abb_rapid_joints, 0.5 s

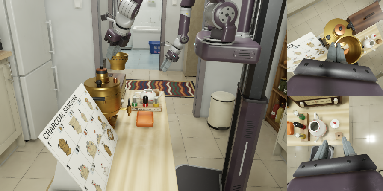R joints 31 5 95 77 126 29 3, 343 -258 185, 47 17 -87, 35 -94 0, 46. L joints 20 26 15 111 72 22 66, 494 264 374, 43 -22 -87, -45 -89 0, 7. Torso joints 851. Base. Camera 122 1208 608, 21 -90 -38, -97 -24 2
T_ROB_R: MoveAbsJ [31.2,5.3,95.5,77.4,126.2,28.8,2.6], vmax, fine, tool0;
T_ROB_R: g_MoveTo 45.8;
T_ROB_L: MoveAbsJ [20.3,26.4,14.8,111.0,72.1,21.9,66.2], vmax, fine, tool0;
T_ROB_L: g_MoveTo 6.6;
Set_torso [851.2];
Set_base [0.0,0.0,0.0];

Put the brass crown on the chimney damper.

T_ROB_R: MoveAbsJ [31.3,5.3,95.5,77.5,126.1,28.8,2.6], vmax, fine, tool0;
T_ROB_L: MoveAbsJ [15.4,38.5,1.9,99.7,49.8,26.1,94.8], vmax, fine, tool0;
T_ROB_L: g_MoveTo 0.0;
Set_base [0.1,0.1,0.0];
